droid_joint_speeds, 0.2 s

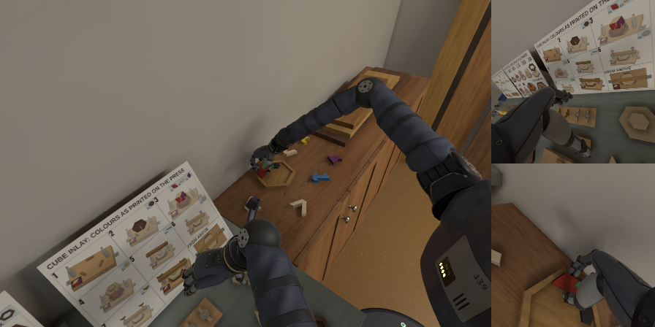R joints -51 116 12 84 76 -22 57, 550 -568 857, 0 0 -100, 91 -41 0, 35, tips 15 21 124, 23 70 126, 7 71 125, -10 42 56, -22 42 51. L joints 106 18 -95 88 70 -78 73, 610 7 1055, 0 0 -100, -100 0 0, 96, tips 15 12 123, 21 -106 124, 4 -106 125, -13 -107 122, -28 -104 102. Torso joints 658. Camera 472 272 1651, 13 -74 -66, -99 -10 -8

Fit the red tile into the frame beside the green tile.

[0.00, 0.00, 0.00, 0.00, 0.00, 0.00, 0.00, 0.60, 0.000, 0.000, 0.000, 0.000, 0.000, 0.000, 0.000, 0.000, 0.000, 0.000, 0.000, 0.000, 0.000, 0.000, 0.000, 0.00, 0.00, 0.00, 0.00, 0.00, 0.00, 0.00, 0.00, 0.000, 0.000, 0.000, 0.000, 0.000, 0.000, 0.000, 0.000, 0.000, 0.000, 0.000, 0.000, 0.000, 0.000, 0.000, 0.000]
